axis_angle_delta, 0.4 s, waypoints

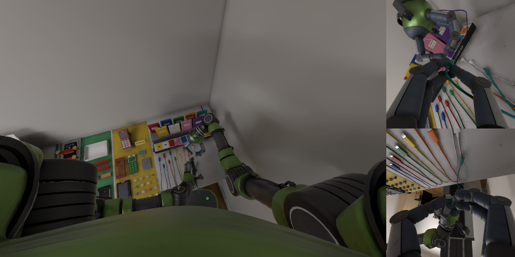R 357 13 121, -69 8 -72, -1 -99 -10, 15, tips 0 -17 129, 12 16 130, -12 16 130. L 317 22 121, 96 -3 -29, -26 -55 -79, 0, tips 0 4 143, 12 -9 147, -12 5 142. Base. Head 3 62. Camera 97 4 953, 47 2 -88, 5 -100 0

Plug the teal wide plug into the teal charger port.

right position: -6.5 -9.4 -0.9; rotation: 0.03 -0.95 -0.30 10.8; gripper: 1.1; thumb: 0.0 0.2 0.0; index: 0.0 -0.2 0.0; middle: 0.0 -0.2 0.0
left position: -0.1 0.0 0.1; rotation: -0.47 0.88 0.01 0.1; thumb: 0.0 -3.2 -2.4; index: 0.0 3.2 -1.9; middle: 0.0 1.9 -1.3
head: -0.1 0.0
